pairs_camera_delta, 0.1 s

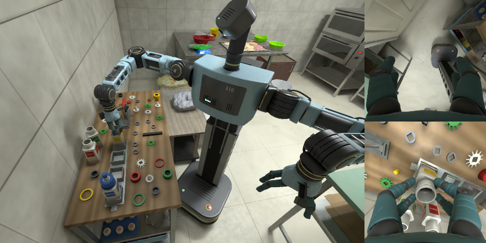R -353 39 881, -5 75 66, 59 56 -59, 34, tips 19 -26 131, 19 24 130, -19 27 131, -19 -27 131. L 307 225 503, -4 75 67, -83 -40 39, 112, tips 19 66 131, 19 -66 131, -19 -66 131, -19 66 131. Base. Camera 1628, 5 -75 -66

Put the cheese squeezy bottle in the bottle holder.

R: position x=+0 y=-9 z=-9 rotation rx=+0.3 ry=+0.4 rz=+0.3 grip=+14 thumb thumb_x=+0 thumb_y=-6 thumb_z=+0 index index_x=+0 index_y=+8 index_z=+0 middle middle_x=+0 middle_y=+5 middle_z=+0 ring ring_x=+0 ring_y=-5 ring_z=+0 | L: position x=+0 y=+0 z=+0 | base forward=+0 left=+0 turn_left=+0.0
